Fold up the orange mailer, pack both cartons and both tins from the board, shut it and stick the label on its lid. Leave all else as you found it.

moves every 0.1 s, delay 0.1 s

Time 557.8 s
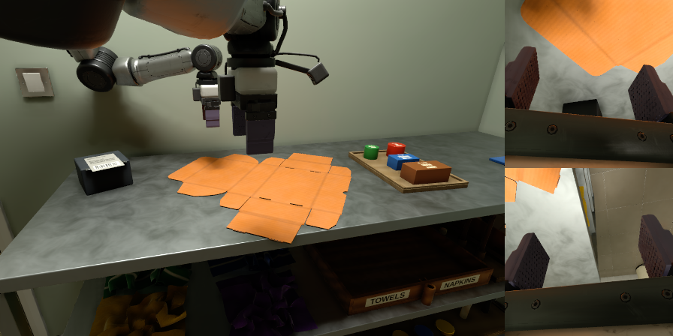C522 R501534360500600500524500403094e480484281 L471550466500600500524500403094e390512474

hold
R500497500 L500497500
R500491500e500491500 L500490500e500491500
R500482500e500482500 L500482500e500482500
R501476500e500477500 L501477500e500477500
R500475500e501477500 L500475500e500477501
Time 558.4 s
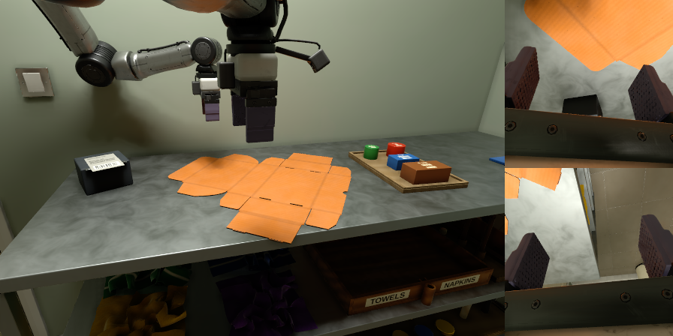C522 R501528360500600500524500403094e480480281 L471544466500600500524500403094e390508474

R500476500e501478500 L500476500e500478501
R500480500e500480500 L500480500e500480500
R500486500e499482500 L500486500e499481498
R500494500e499490500 L500494500e499489498
hold
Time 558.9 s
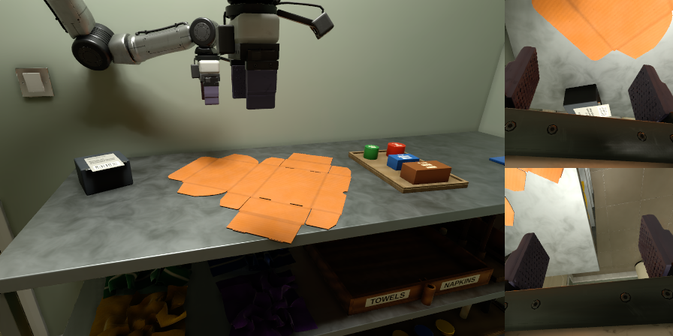C522 R501518360500600500524500403094e481469281 L471534466500600500524500403094e390496474

hold
hold
hold
L487500478500509500494
L473501456500517500489
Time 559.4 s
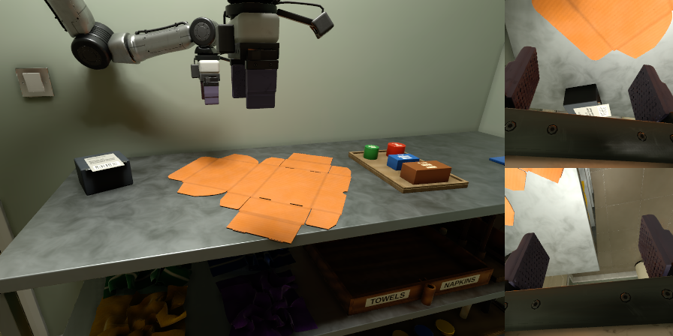C522 R501518360500600500524500403094e480468281 L470534465500600500522500403094e390496474

L466503447500520500500
L468503448500520500489
L469502449500521500500
L469502447500521500494
L468502448500520501500
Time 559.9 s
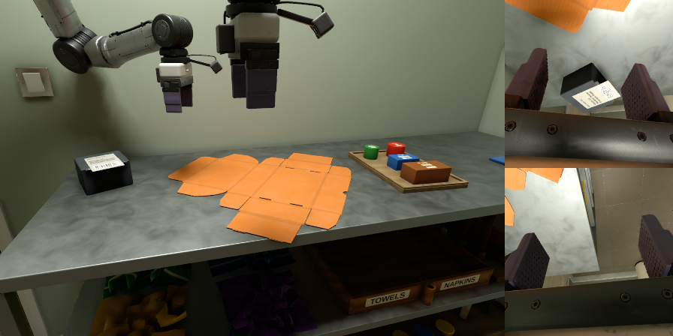C522 R501518360500600500524500403094e480468281 L453535437500600501484501401073e380499471

L468502448499520501495
L469502448499521500500
L469502448500520500494
L469502449500520500500
L471502452499519500500
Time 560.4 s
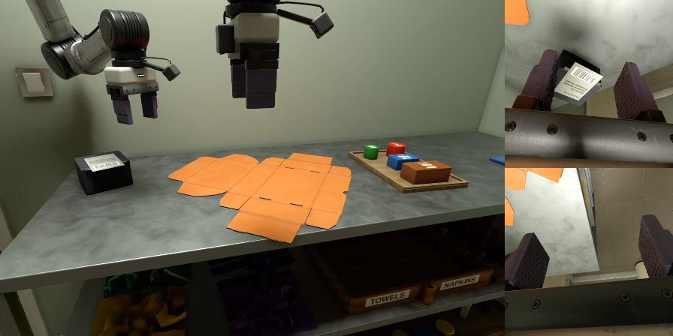C522 R501518360500600500524500403094e480468281 L436536409500600501449501414060e376502463

L481501470499512501500
L494500490500504501500
hold
hold
hold
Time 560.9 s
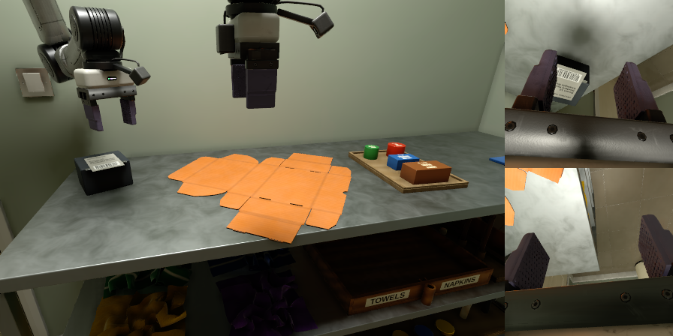C522 R501518360500600500524500403094e480468281 L429536398500600500437500423060e376505458

R499501500
R496503500500499500500
R493507500500498500500
R490511501500497500500e492511500
R486514502501496500500e488515500
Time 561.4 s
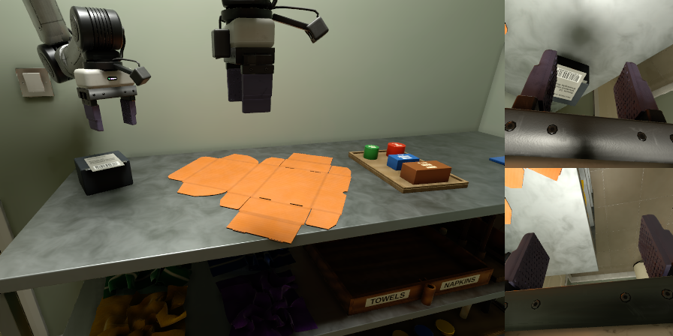C522 R499520360500600500526500403094e480469281 L430536398500600500437500423060e376505458

R482516502501495501500e486517499
R479518502501494501500e484519499
R475521502501493500500e481522498
R471523502502492500500e477523498
R468524501502492500500e474524497
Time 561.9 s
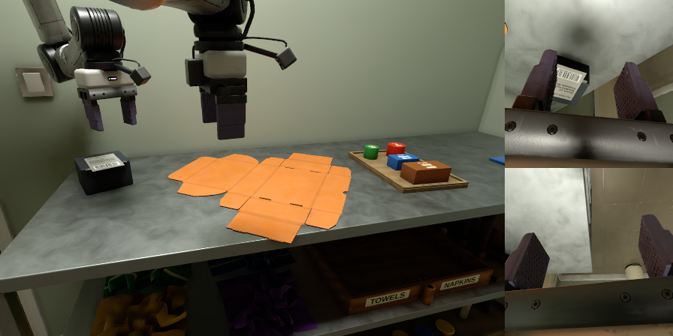C522 R488530361499600502536502407094e472479281 L430536398500600500437500423060e376505458

R465524501502492500500e470525497
R461524501502492500500e466526497
R459522501503491500500e463525496
R456521500503491500500e460524496
R454520499502492500500e456523495
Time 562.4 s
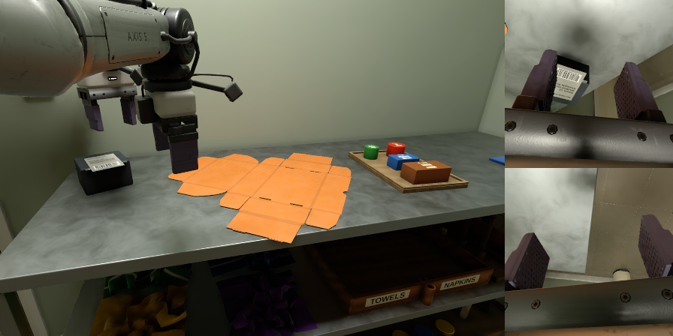C522 R468542362498600506551506414094e455492279 L430536398500600500437500423060e376505458

R453518498502492500500e453521495
R453515497503493500500e450518494
R452512496503493500500e448515493
R452510495502493499500e447511494
R453507494501494499500e446507494
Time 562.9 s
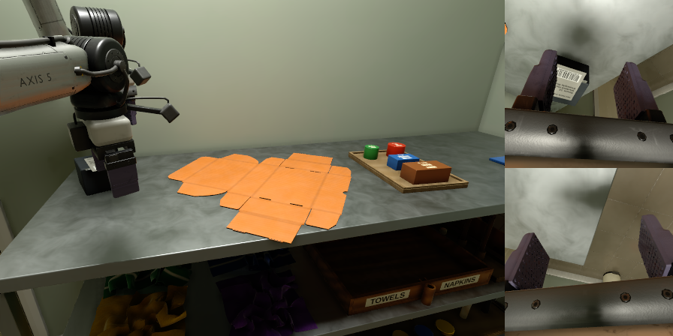C522 R442551360497599511562510422094e429503276 L430536398500600500437500423060e376505458

R454504493501495499500e445503494
R456502492501495499500e446500493
R458500490500495499500e447497493
R460497489499496499500e448493493
R462496488498497499500e450490494
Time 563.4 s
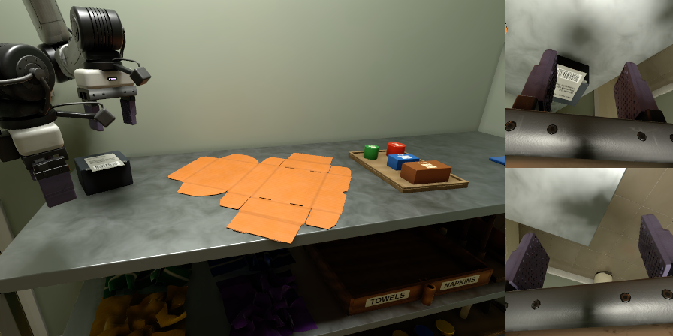C522 R418552356498599511570510429094e400504272 L430536398500600500437500423060e376505458

R465494488498497499500e453487494
R468493487498497499500e456485494
R471492487497497499500e459484495
R473493487497497499500e463484496
R476492488497497499500e467483496
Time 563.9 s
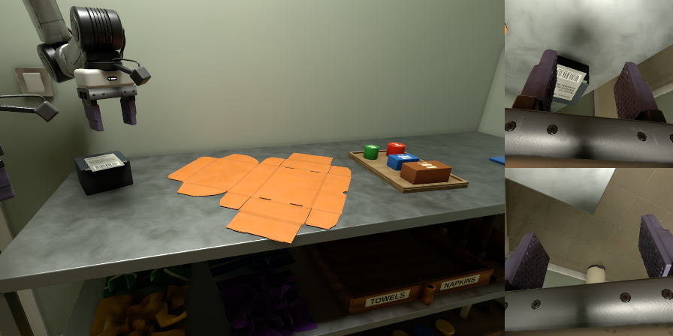C522 R400548349499600507574506433094e375497269 L429536398500600500437500423060e376505458

R479492488497498499500e471483497
R482492489497498500500e474484497 L500500500
R485493490497498500500e478486498
R488494492e482488498
R491495493498499500500e487490499
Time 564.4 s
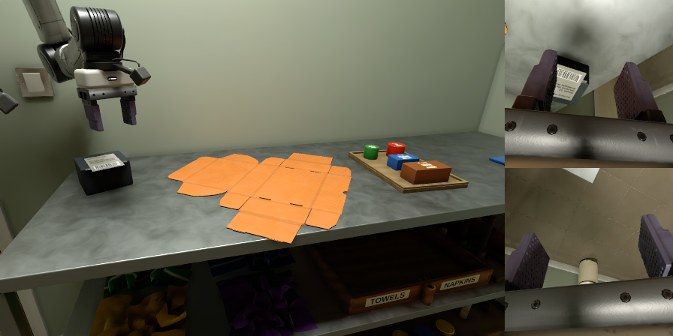C522 R390544343500600502577502436094e360488267 L429536398500600500437500423060e376505458

R493496495e491492499
R496498497499499500500e494495500
Re497498500
R499500500
hold
